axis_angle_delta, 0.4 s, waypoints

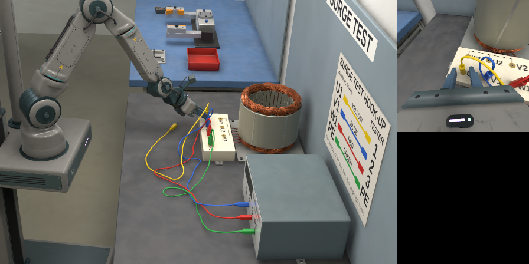R 592 227 65, 69 37 -62, 47 -88 0, 30. Base. Camera 676 -1637 1115, -5 85 -52, 100 8 5

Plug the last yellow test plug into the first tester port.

position: -5.2 -1.8 2.5; rotation: -0.17 0.16 0.97 8.8
base: 0.0 0.0 0.0
